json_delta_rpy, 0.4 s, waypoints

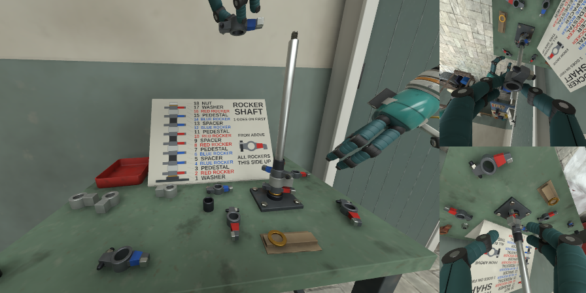R 453 -289 144, 33 51 -79, -76 64 10, 43, tips 0 -31 146, 12 29 146, -12 29 146. L 495 -77 395, -3 -58 -81, 98 15 -14, 26, tips 0 20 145, 12 -19 145, -12 -28 146. Base. Head -6 17. Camera 188 -9 253, 95 -10 -29, -10 -99 0

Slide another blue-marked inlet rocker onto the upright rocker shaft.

{"right": {"position": {"x": -0.1, "y": 0.1, "z": 0.1}, "rotation": {"roll": 0.1, "pitch": 0.0, "yaw": 0.0}, "thumb": {"thumb_x": 0.0, "thumb_y": -0.7, "thumb_z": -0.1}, "index": {"index_x": 0.0, "index_y": 0.2, "index_z": 0.0}}, "left": {"position": {"x": 16.2, "y": -97.0, "z": 42.8}, "rotation": {"roll": 0.0, "pitch": -0.2, "yaw": 0.9}, "grip": 0.09, "thumb": {"thumb_x": 0.0, "thumb_y": -12.8, "thumb_z": -4.5}, "index": {"index_x": 0.0, "index_y": 15.9, "index_z": -5.9}, "middle": {"middle_x": 0.0, "middle_y": -0.1, "middle_z": -0.1}}}
